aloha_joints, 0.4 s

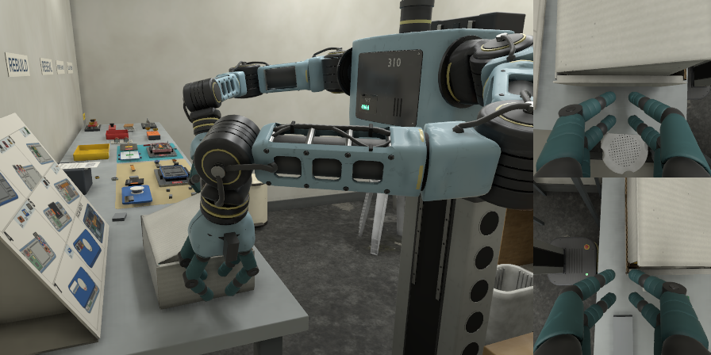R joints 82 52 -89 109 96 -68 55, 452 -112 908, 0 38 -93, 100 -1 0, 17, tips 19 -16 131, 19 16 131, -19 17 131, -19 -16 131. L joints 65 45 -69 84 91 -78 33, 534 176 872, 0 -37 -93, -100 1 0, 16, tips 19 16 131, 19 -16 131, -19 -16 131, -19 16 131. Torso joints 674. Base. Camera 669 690 1166, -37 -89 -26, -92 38 0
[1.142, 0.790, -1.212, 1.461, 1.588, -1.362, 0.570, 0.14, 0.019, 0.016, 0.131, 0.019, -0.016, 0.131, -0.019, -0.016, 0.131, -0.019, 0.016, 0.131, 1.434, 0.906, -1.560, 1.899, 1.679, -1.184, 0.955, 0.15, 0.019, -0.016, 0.131, 0.019, 0.016, 0.131, -0.019, 0.017, 0.131, -0.019, -0.016, 0.131, 0.674, 0.000, 0.000, 0.000]

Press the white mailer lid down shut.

[1.161, 0.966, -1.197, 1.778, 1.632, -1.382, 0.731, 0.14, 0.019, 0.016, 0.131, 0.019, -0.016, 0.131, -0.019, -0.016, 0.131, -0.019, 0.017, 0.131, 1.435, 0.906, -1.560, 1.899, 1.680, -1.186, 0.955, 0.15, 0.019, -0.016, 0.131, 0.019, 0.017, 0.131, -0.019, 0.017, 0.131, -0.019, -0.017, 0.131, 0.674, 0.000, 0.000, 0.000]
